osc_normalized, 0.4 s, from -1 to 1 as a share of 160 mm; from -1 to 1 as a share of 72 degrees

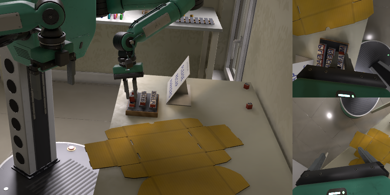R 459 -352 274, 0 0 -100, 0 100 0, 110. L 410 68 68, 24 -6 -97, -82 -54 -17, 19. Base. Camera 1194 -988 754, -50 73 -47, 81 58 6

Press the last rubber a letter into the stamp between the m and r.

[0.000, 0.000, 0.000, 0.000, 0.000, 0.000, -1.00, -0.008, 0.002, -0.052, 0.000, 0.000, 0.000, 1.00, 0.000, 0.000, 0.000]
